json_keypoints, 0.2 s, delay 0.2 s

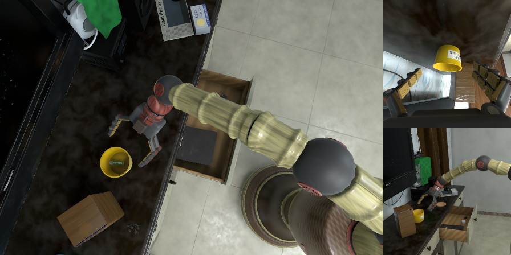R 594 -653 1043, 74 18 -64, -33 94 -12, 132. Camera 447 -476 1890, -9 -16 -98, -87 49 0
{"arm": {"points": [504.8, -675.2, 1119.9, 619.3, -724.5, 1051.9, 568.8, -582.3, 1033.6]}}

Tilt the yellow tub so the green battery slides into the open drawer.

{"arm": {"points": [550.8, -664.7, 1079.6, 663.7, -708.3, 1010.9, 616.9, -576.3, 995.0]}}
